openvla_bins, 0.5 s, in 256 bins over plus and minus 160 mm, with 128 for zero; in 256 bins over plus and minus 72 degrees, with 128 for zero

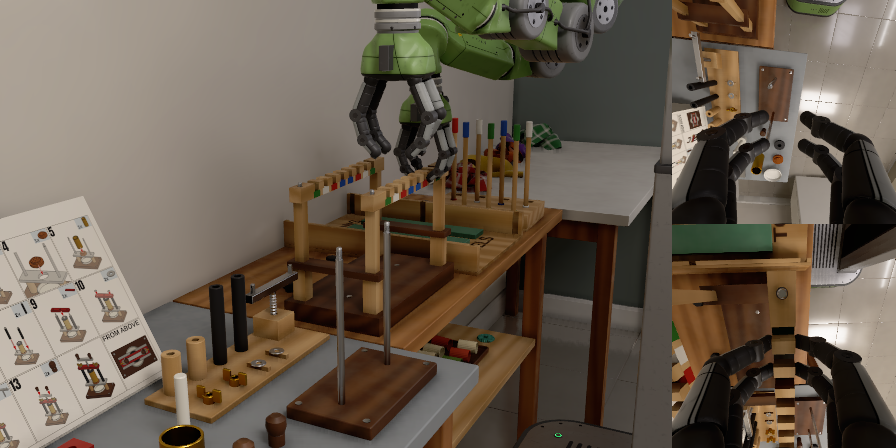R 168 -96 1508, 3 97 26, 87 10 -48, 17, tips 19 -17 146, 18 17 146, -18 17 146, -18 -17 146. L 83 -104 1075, 2 97 26, 91 9 -41, 34, tips 18 25 146, 18 -25 146, -18 -25 146, -18 25 146. Base. Camera 1301, -2 -96 -26

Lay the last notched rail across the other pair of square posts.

128 128 128 128 128 128 45 128 103 140 128 164 150 128 163 149 128 94 148 128 128 128 128 128 128 68 128 128 128 128 128 128 128 128 128 128 128 128 128 128 128
